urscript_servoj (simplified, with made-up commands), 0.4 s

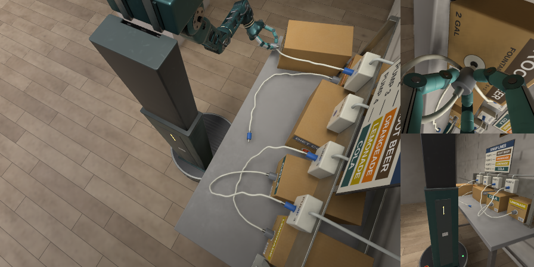R joints -1 25 62 -31 -86 106, 505 -188 67, -12 -93 -34, -22 -31 93, 27, tips 0 -22 151, 17 10 152, -21 12 151. Torso joints 716. Base. Camera -337 -364 1028, 23 26 -94, 50 -86 -11
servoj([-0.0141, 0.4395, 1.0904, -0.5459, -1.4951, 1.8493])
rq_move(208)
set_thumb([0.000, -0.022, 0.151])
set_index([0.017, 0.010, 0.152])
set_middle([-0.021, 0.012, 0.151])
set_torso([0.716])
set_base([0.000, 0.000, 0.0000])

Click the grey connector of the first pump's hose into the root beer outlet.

servoj([-0.0420, 0.3666, 1.1674, -0.5458, -1.5113, 1.8723])
rq_move(234)
set_thumb([0.001, -0.001, 0.140])
set_index([-0.011, -0.008, 0.130])
set_middle([0.007, 0.000, 0.136])
set_base([0.000, 0.000, 0.0004])
